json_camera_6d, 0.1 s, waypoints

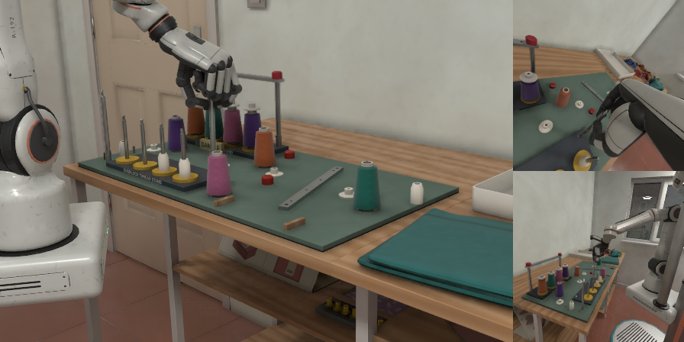R -97 -132 1515, 8 92 38, 98 0 -21, 0, tips 25 52 155, 26 79 156, 9 64 89, -15 61 79, -31 60 72. Base. Camera 466, -3 -96 -28
{"arm": {"position": [-0.097, -0.132, 1.515], "rotation": [0.192, -0.387, 0.902, 0.978, 0.003, -0.207], "gripper": 0.000, "thumb": [0.025, 0.052, 0.155], "index": [0.026, 0.079, 0.156], "middle": [0.009, 0.064, 0.089], "ring": [-0.015, 0.061, 0.079], "little": [-0.031, 0.060, 0.072]}, "base": [0.000, 0.000, 0.000]}

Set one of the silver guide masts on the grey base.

{"arm": {"position": [-0.097, -0.131, 1.515], "rotation": [0.176, -0.384, 0.906, 0.982, -0.001, -0.191], "gripper": 0.000, "thumb": [0.028, 0.065, 0.148], "index": [0.029, 0.065, 0.149], "middle": [0.009, 0.063, 0.090], "ring": [-0.015, 0.062, 0.079], "little": [-0.030, 0.059, 0.073]}, "base": [0.000, 0.000, 0.000]}
